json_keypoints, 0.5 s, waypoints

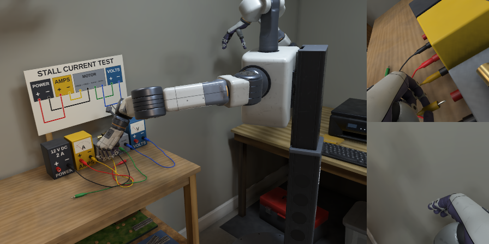R 327 -446 371, 0 0 -100, 100 0 0, 96, tips 15 -12 123, 21 106 124, 4 106 125, -13 107 122, -28 104 102. L 600 353 32, 6 -11 -99, -33 -94 8, 0, tips 17 -35 106, 19 -54 107, 6 -45 63, -10 -43 56, -22 -42 51. Base. Camera -215 1257 614, 43 -83 -35, -90 -44 -6
{"right": {"points": [326.9, -445.9, 491.2, 268.9, -445.9, 371.2, 384.9, -445.9, 371.2], "thumb": [14.9, -12.0, 123.1], "index": [21.1, 105.6, 124.2], "middle": [3.9, 106.3, 125.3], "ring": [-12.6, 106.7, 121.6], "little": [-28.1, 104.4, 102.2]}, "left": {"points": [592.6, 365.9, 151.1, 596.8, 343.3, 32.9, 603.4, 362.1, 31.2], "thumb": [17.5, -35.4, 105.5], "index": [18.8, -54.4, 107.4], "middle": [6.3, -45.2, 62.5], "ring": [-10.0, -43.3, 55.7], "little": [-21.9, -41.9, 50.5]}, "base": [0.0, 0.0, 0.000]}

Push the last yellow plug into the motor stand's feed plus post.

{"right": {"points": [327.1, -446.1, 491.1, 269.1, -446.1, 371.1, 385.1, -446.1, 371.1]}, "left": {"points": [613.3, 354.9, 150.8, 617.3, 332.6, 32.5, 622.7, 351.8, 30.8], "thumb": [20.7, -56.1, 92.7], "index": [23.9, -35.3, 93.4], "middle": [6.3, -45.2, 62.4], "ring": [-10.2, -43.5, 55.5], "little": [-21.5, -41.9, 50.5]}, "base": [-0.1, 0.0, 0.001]}
